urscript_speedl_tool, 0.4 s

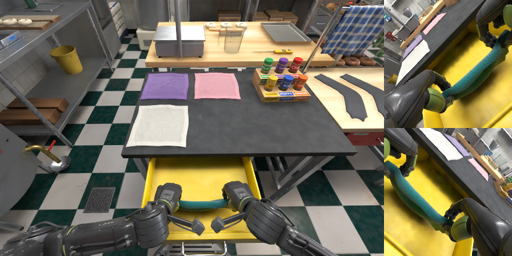R 131 606 170, 2 100 -1, -18 2 98, 5, tips 16 39 123, 23 60 124, 6 58 124, -10 43 56, -22 42 51. L -59 609 167, -2 100 0, -16 0 -99, 6, tips 16 -39 123, 23 -60 125, 7 -59 124, -10 -43 56, -22 -42 51. Base. Head 0 50. Camera 1410, 0 76 64, 100 0 0

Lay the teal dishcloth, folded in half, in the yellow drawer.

speedl(in_tool([-0.008, 0.051, 0.039, -0.01, 0.00, 0.00]), a=5) # right
rq_move(255) # right
set_thumb([0.000, 0.000, 0.000]) # right
set_index([0.000, 0.000, 0.000]) # right
set_middle([0.000, 0.000, 0.000]) # right
set_ring([0.000, 0.000, 0.000]) # right
set_little([0.000, 0.000, 0.000]) # right
speedl(in_tool([-0.007, -0.050, 0.041, 0.00, 0.00, 0.00]), a=5) # left
rq_move(255) # left
set_thumb([0.000, 0.000, 0.000]) # left
set_index([0.000, 0.000, 0.000]) # left
set_middle([0.000, 0.000, 0.000]) # left
set_ring([0.000, 0.000, 0.000]) # left
set_little([0.000, 0.000, 0.000]) # left
set_base([0.000, 0.000, 0.000])
set_head([0.00, 0.00])
